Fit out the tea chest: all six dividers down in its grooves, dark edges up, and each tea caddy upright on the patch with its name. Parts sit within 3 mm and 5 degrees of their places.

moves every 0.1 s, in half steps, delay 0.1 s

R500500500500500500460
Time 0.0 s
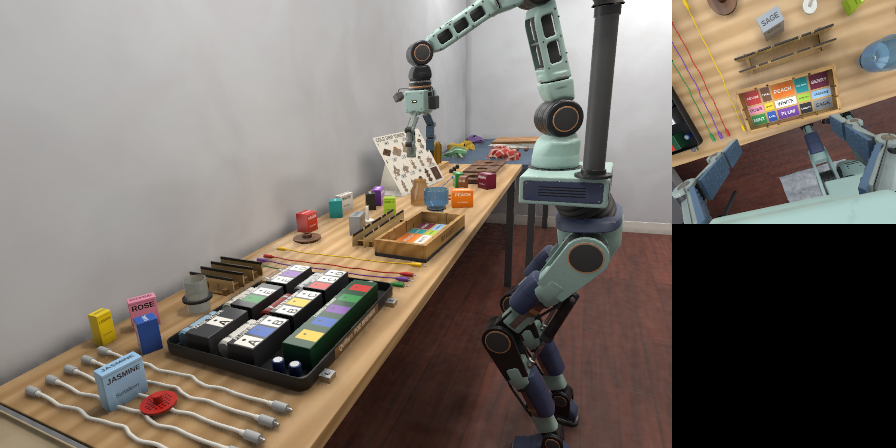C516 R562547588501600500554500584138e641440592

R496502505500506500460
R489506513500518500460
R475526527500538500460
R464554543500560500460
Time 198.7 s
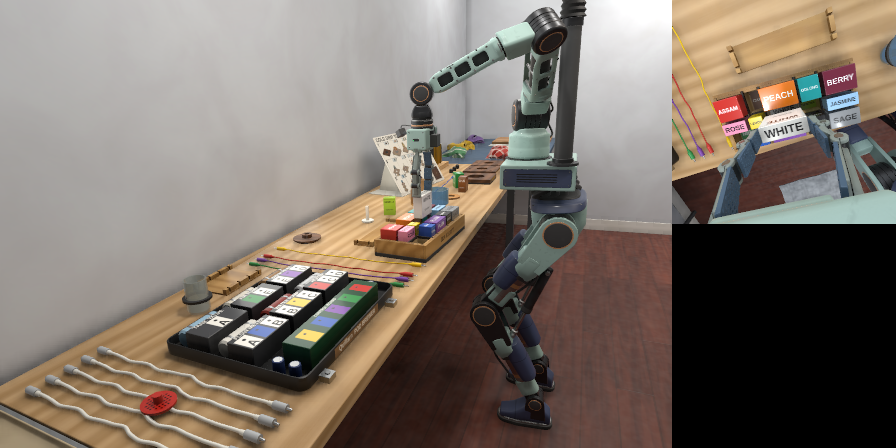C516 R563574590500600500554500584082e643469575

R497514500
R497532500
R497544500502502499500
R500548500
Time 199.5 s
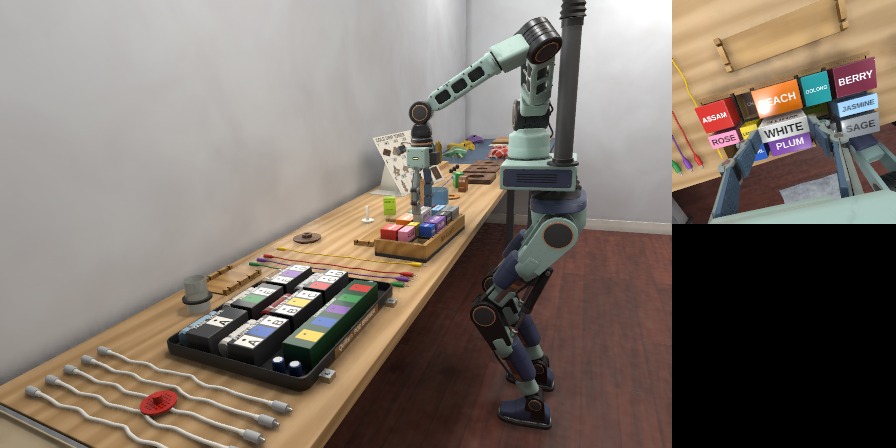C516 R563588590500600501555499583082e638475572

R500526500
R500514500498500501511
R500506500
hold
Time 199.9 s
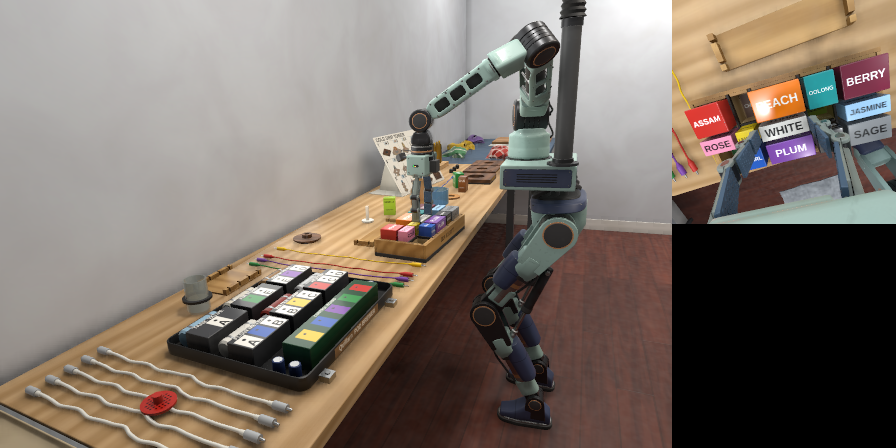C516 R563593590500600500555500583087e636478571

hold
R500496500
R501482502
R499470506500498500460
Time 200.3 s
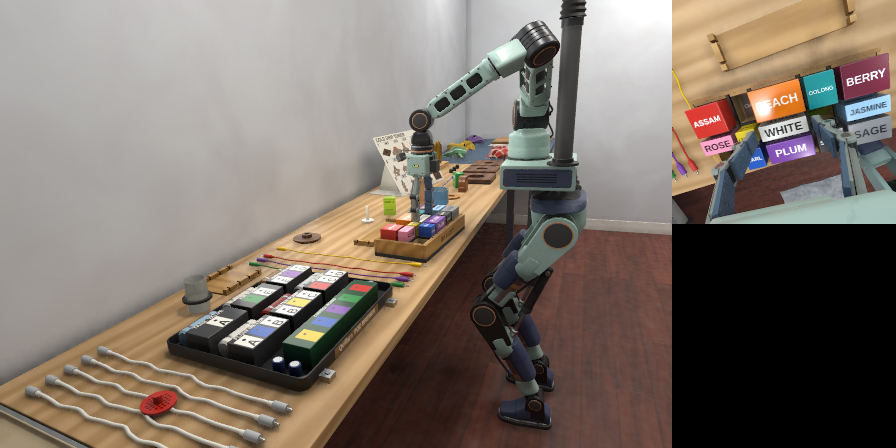C516 R563592590500600500555500583093e636478571

R496472522502496499460e500478517
R491480546502494499460e486480522
R484490578500492500466
R479496605500488500500
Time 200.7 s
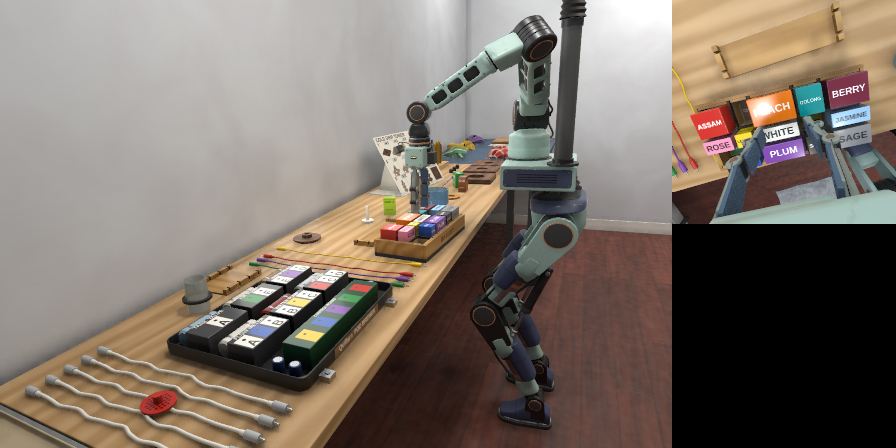C516 R561587597500600501552500585060e635474574

R478500624500486500500
R475500628500484500500
R475500628502484499500
R475500631503484500500
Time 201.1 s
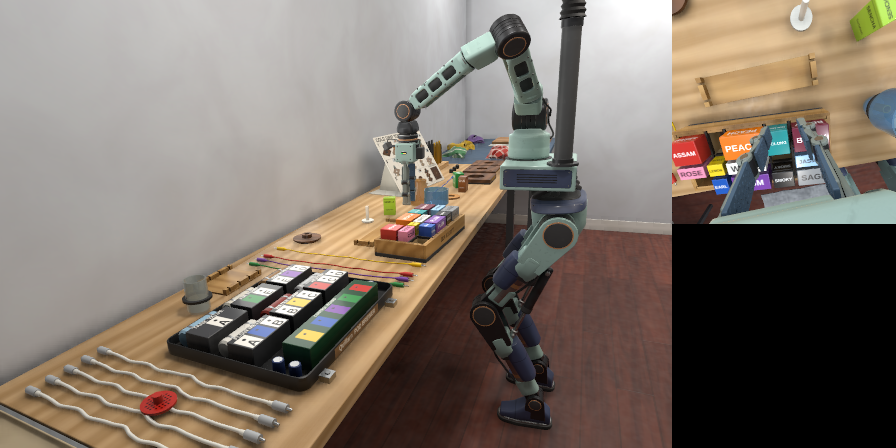C516 R557587624500600500542500591047e623470585

R477500629501486502500
R475500628501486502500
R475500628502484499500
R477500627502484499500
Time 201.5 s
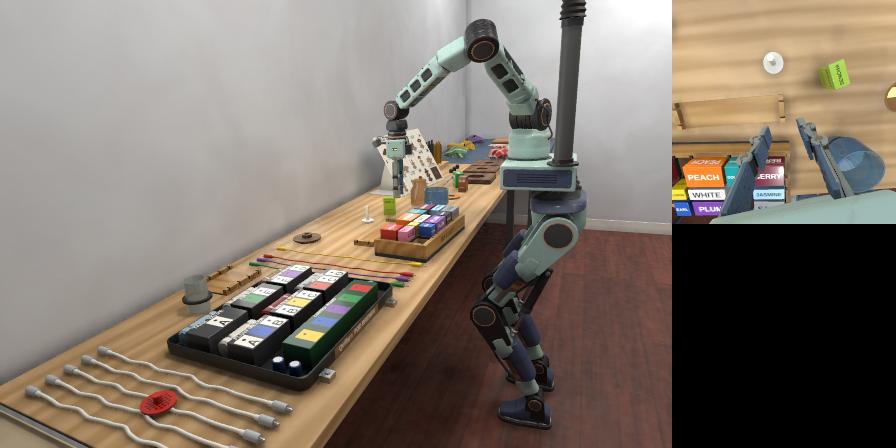C516 R552587652500600500532500595047e608471599

R479500618501486502500
R482500606501488502500
R486500576503492500500
R491500546503494500500
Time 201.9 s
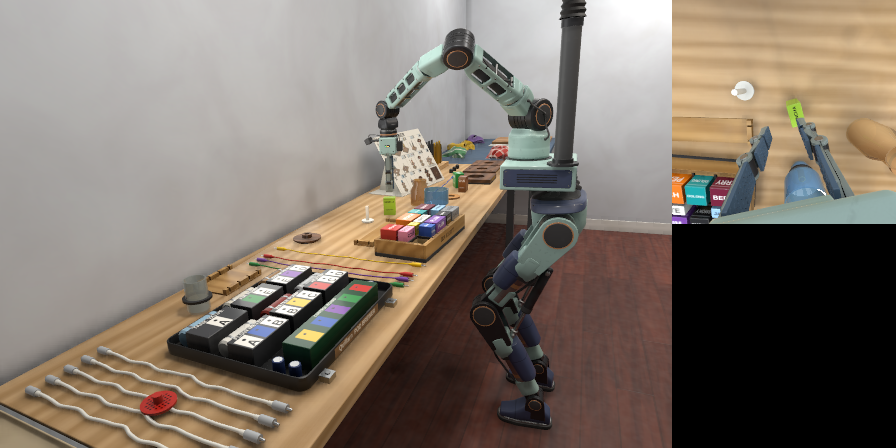C516 R548587674500600499523501597047e596474615

R497500520
hold
R500500500
hold
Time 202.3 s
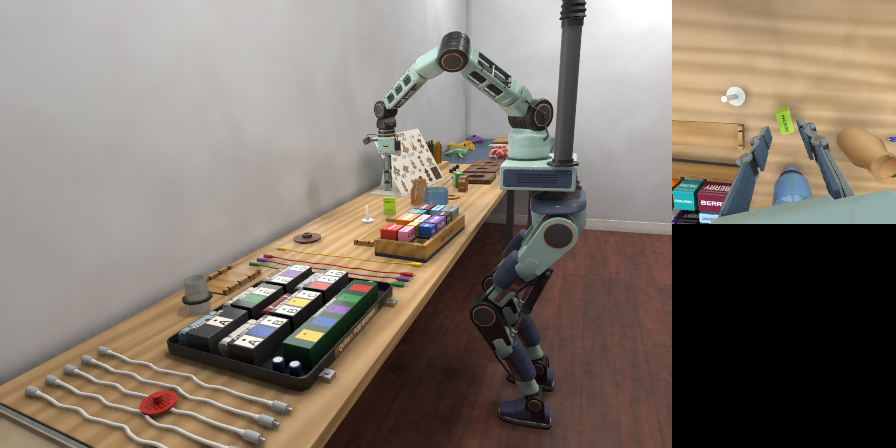C516 R547587681500600500520500598047e593475619

R500502500
R503514500
R506528501498502501500
R504534502
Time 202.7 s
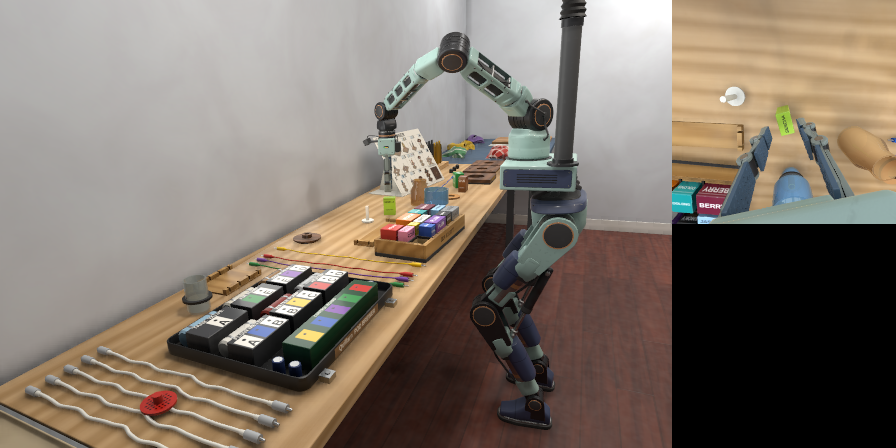C516 R547589681500600500520500598046e593476619

R501534502
R500524500
R500516500500500500474
hold
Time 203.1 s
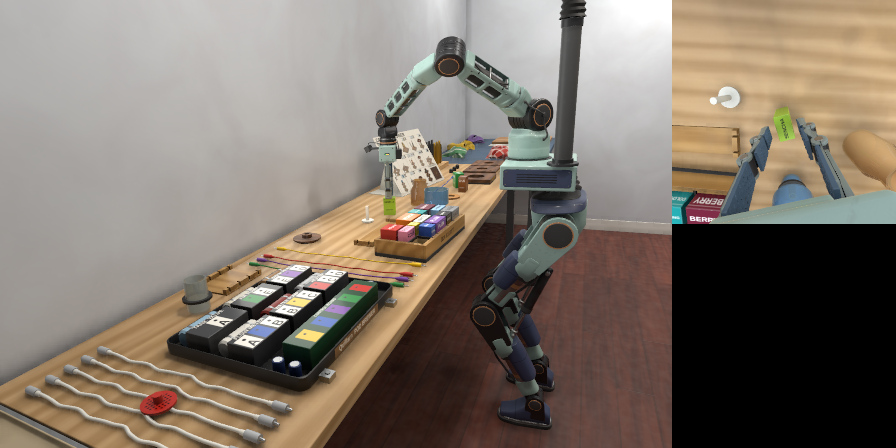C516 R548595681499600500521500598047e591479620

hold
hold
hold
hold
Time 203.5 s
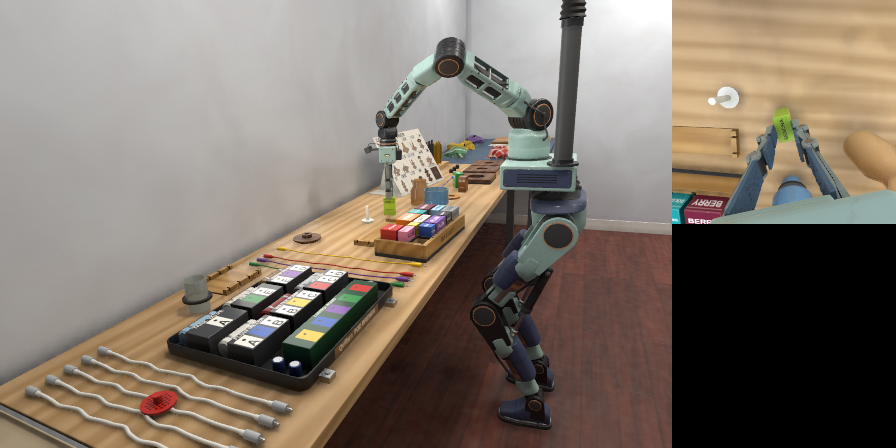C516 R548596681499600500521500598027e590479620

R500498500
R500484500500500500504
R500466500
R500436500
R500412497500502500500
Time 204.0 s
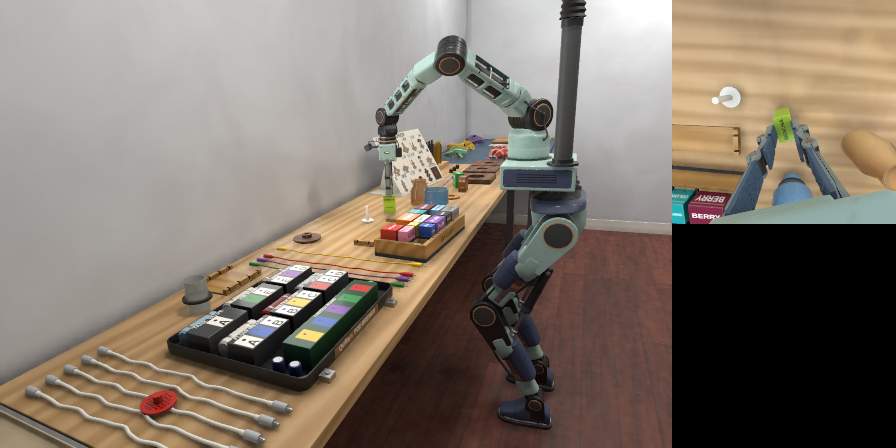C516 R548593681499600500521500598027e592477620

R501408484499512498500
R501422467499528498500
R502452440499552498500
R504480416500572500500
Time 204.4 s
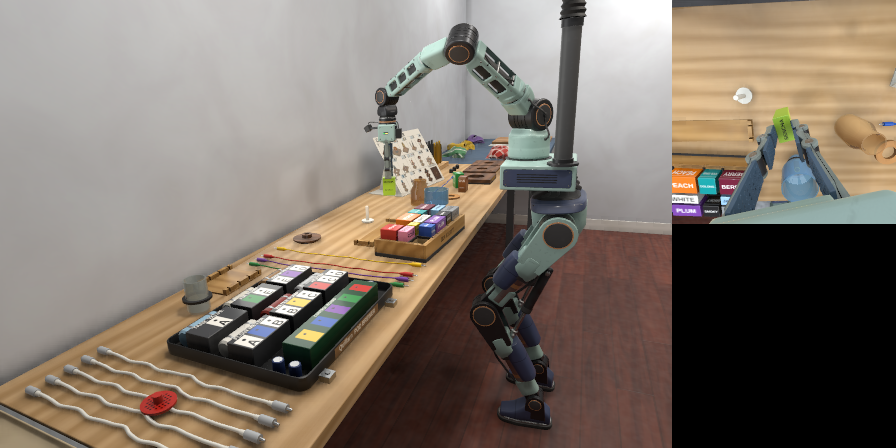C516 R548574678499600500531501595027e599470615

R504496399500586500500
R503500390499596498500
R503502387497600500500
R503502387497600500500
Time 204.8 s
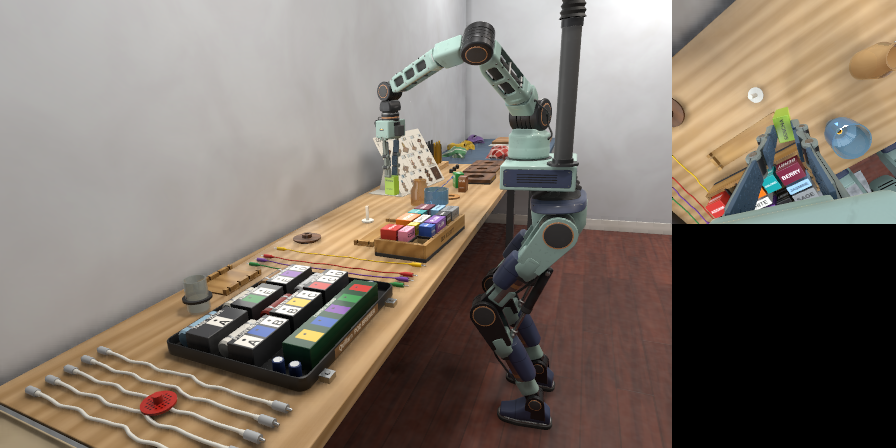C516 R548571657500600500581500559027e607473597

R505500386498602501500
R504502389498598501500
R505502396497590500500
R503500412497580500500
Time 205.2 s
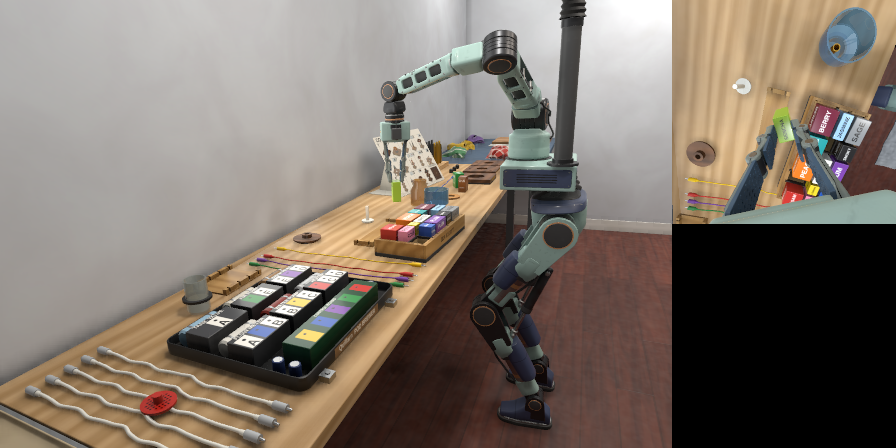C516 R549571633499600501599501489027e617481579

R502500437497558500500
R501502463498536501500
R501502484500516500500
hold
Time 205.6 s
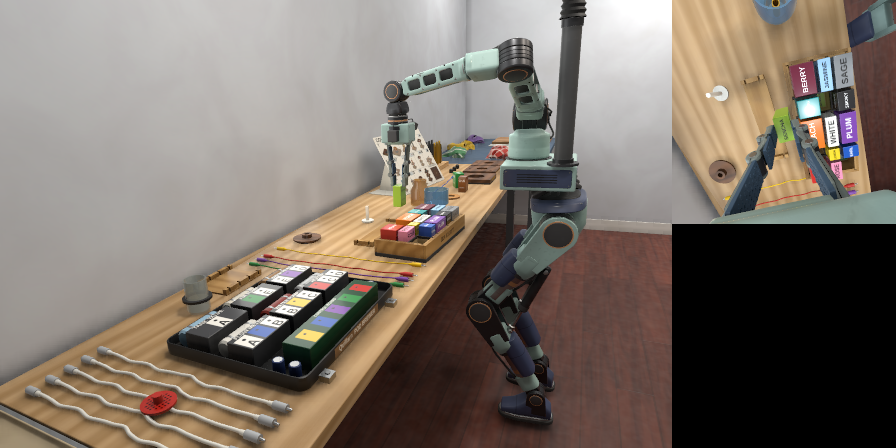C516 R549572618500600500585501447027e623487572

hold
hold
B496500500
B484500500
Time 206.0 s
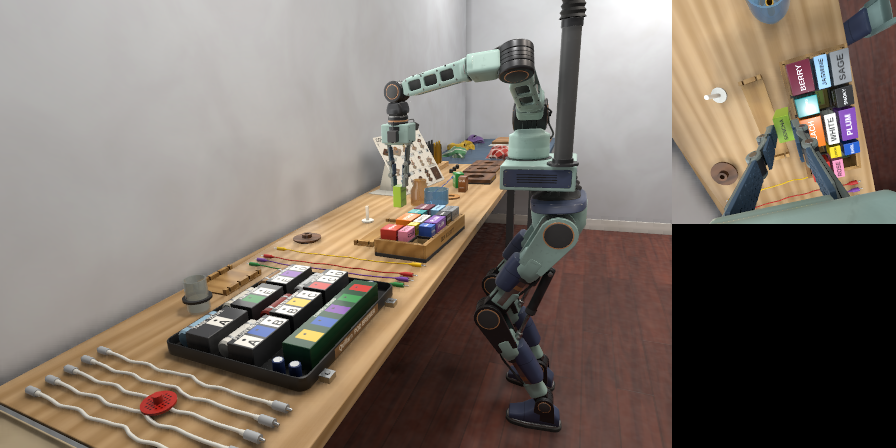C516 R549572618500600500584500446027e623487571

B468501500
B455501500
B451500500
R500498500 B455500500
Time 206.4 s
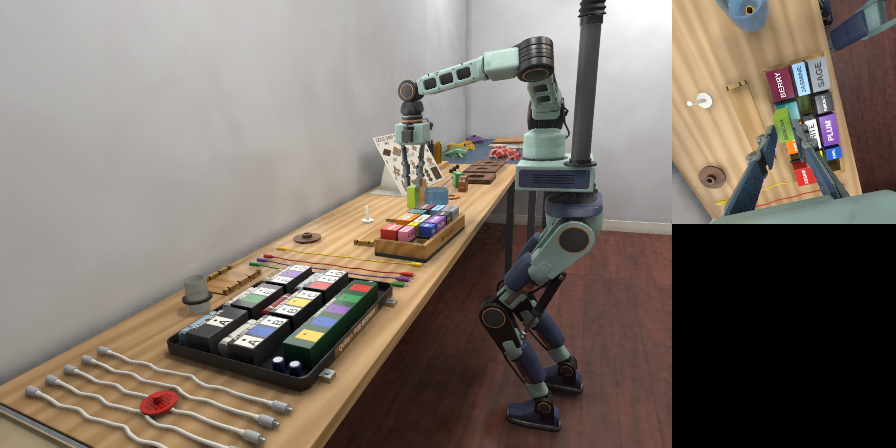C516 R560572612500600500584500446027e633487566

B468500501
B485500500
R497502502499502498500
R497502502
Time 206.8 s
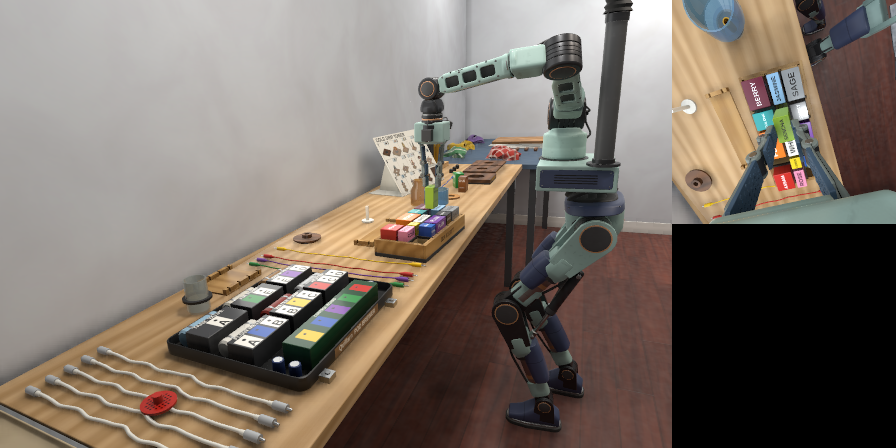C516 R573571605499600501584501446027e647487559

hold
hold
hold
R502516499
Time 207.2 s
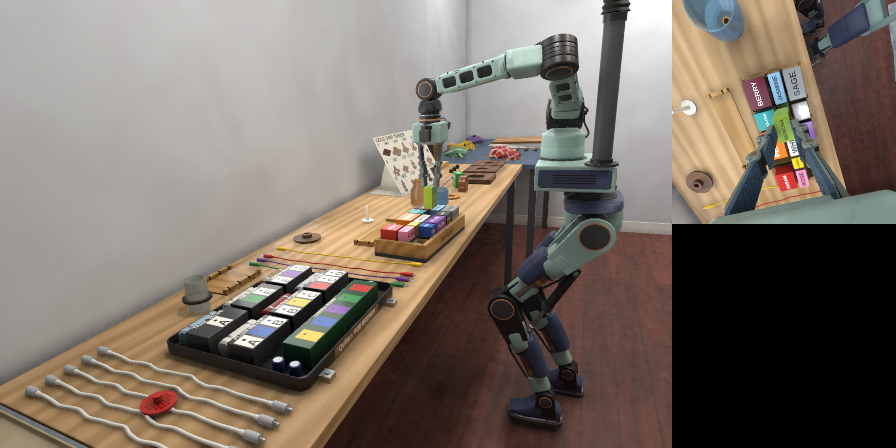C516 R572572605500600500583500445027e645487559

R503536498
R502550499
R502556499
R500550500
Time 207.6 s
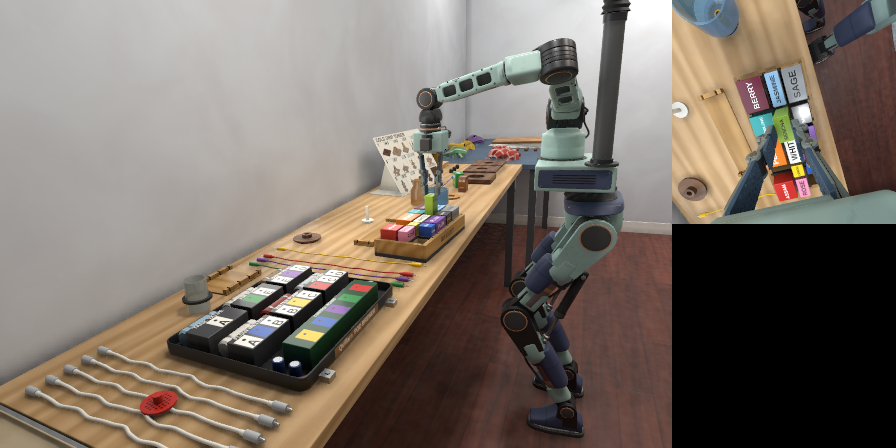C516 R573580605500600500583500445027e645490558

R500542500
R500536500
R500534500
R500526500
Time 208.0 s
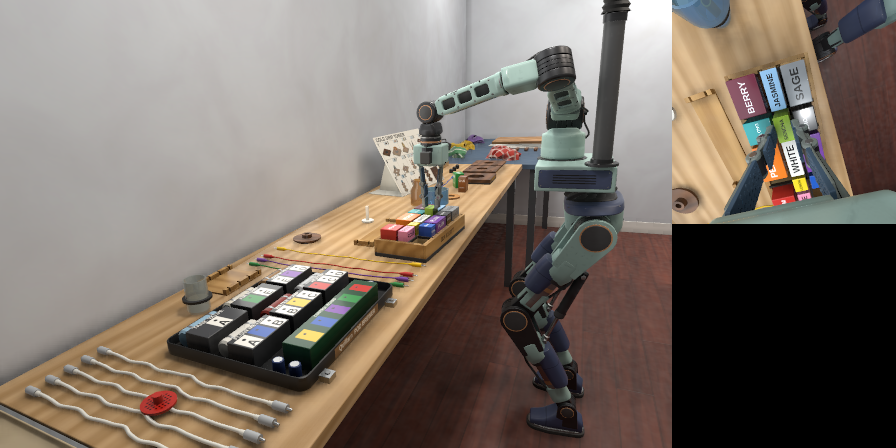C516 R573589605500600500583500445027e642494558

R500514500500500500511
R500506500
hold
hold
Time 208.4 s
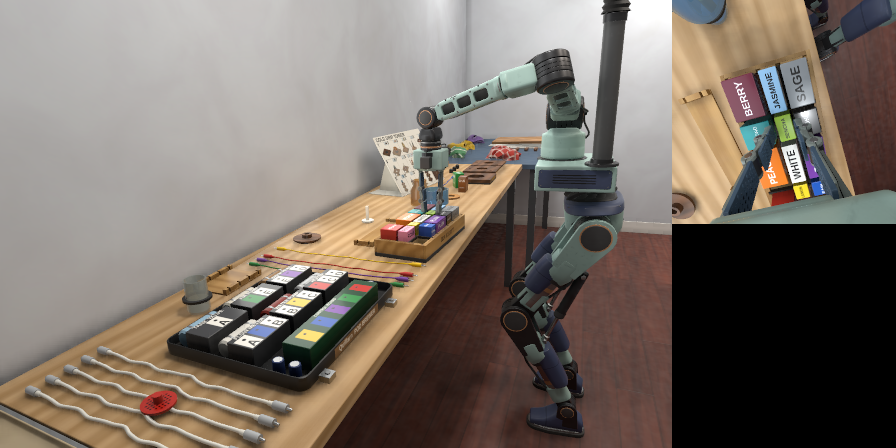C516 R573592605500600500583500445038e641496557

R502498499
R502488499
R500472500
R498450501
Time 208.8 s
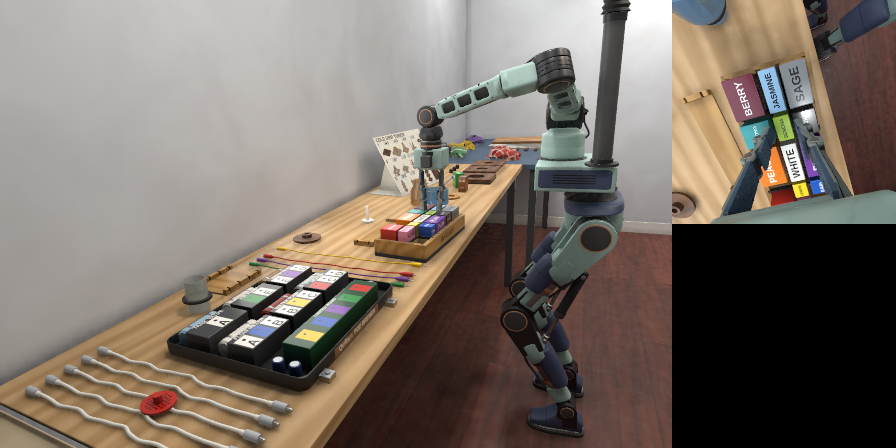C516 R573590605500600500583500445039e642495557

R502434503500500500514
R512422514500496500500e520464508
R527414528500492500500e523458511
R542412546500484500500
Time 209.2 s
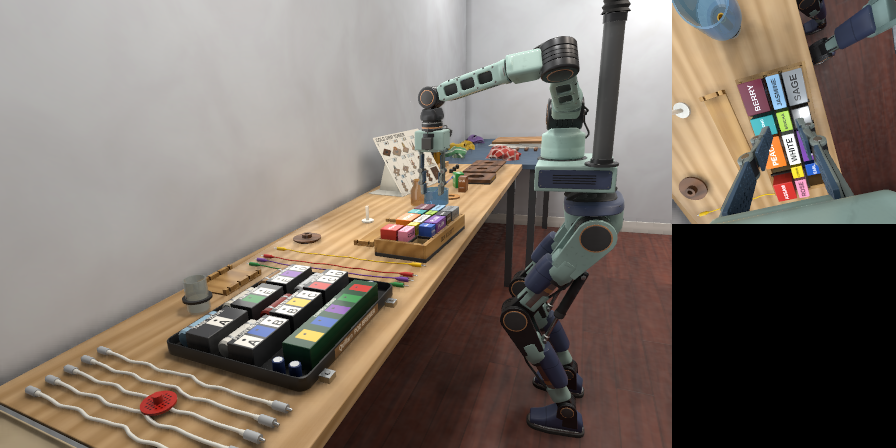C516 R574575607500600500585501447050e645489559

R556416558499476498500
R569426569500466497500
R574440577502456499500
R579452584502448499500
